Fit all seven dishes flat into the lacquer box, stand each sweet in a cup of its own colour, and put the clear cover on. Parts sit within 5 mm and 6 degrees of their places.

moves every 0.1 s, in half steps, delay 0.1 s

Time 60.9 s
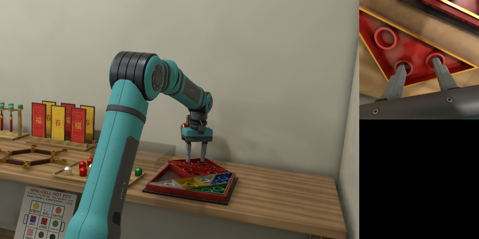C510 R523611643500600500406500466049

hold
R501504498500500500495
hold
R501500498500500500495
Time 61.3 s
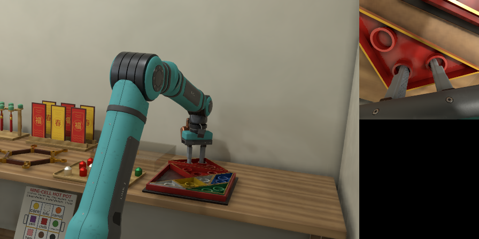C510 R523614643500600500406500466040

R499498497
R499496497
R499488497
R501476498500500500495
R501456498
R499440496500502500500
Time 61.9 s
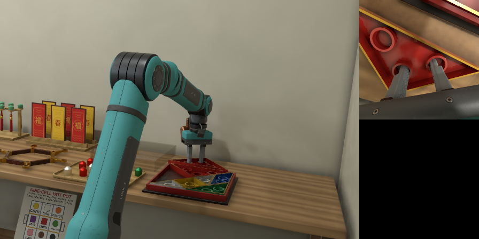C510 R523613643500600500406500466039

R496428488500510500500
R492426476500520500500
R480438453500542500500
R471454430500562500500
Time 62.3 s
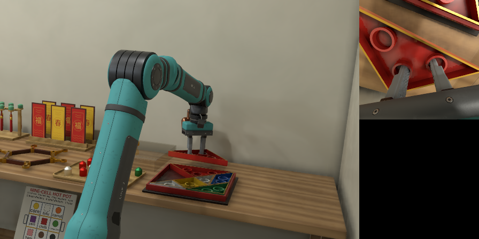C510 R523603642500600500405500470038

R463472410500580500500
R459486399500590500500
R457494395500594500500
R457498394500596500500
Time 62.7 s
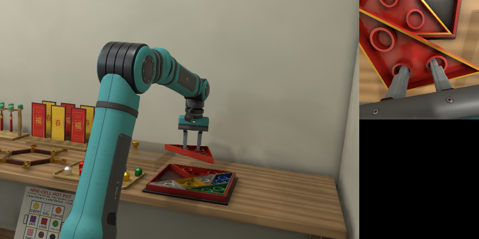C510 R517597629500600500401500510038

R457502393500596500500
R458510394500596500500
R459524399500592500500
R462534408499584498500
